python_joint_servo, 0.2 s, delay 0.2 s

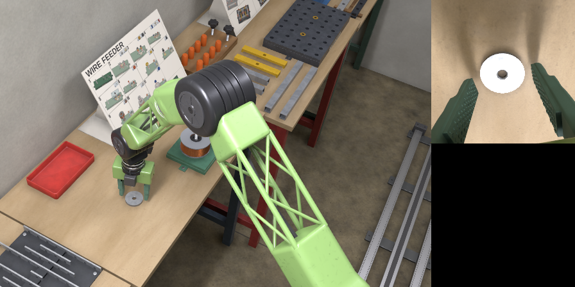R joints -9 54 93 0 33 50, 922 133 25, 0 0 -100, -66 -75 0, 64. Torso joints 717. Base. Camera -19 574 1352, 55 -42 -72, -53 -85 9
arm.servo_j([-0.154, 0.937, 1.631, -0.006, 0.576, 0.881])
arm.gripper.move(0.064)
torso.move(0.717)
base.move(0.000, 0.000, 0.000)

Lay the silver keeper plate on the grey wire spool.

arm.servo_j([-0.153, 0.941, 1.630, -0.004, 0.572, 0.878])
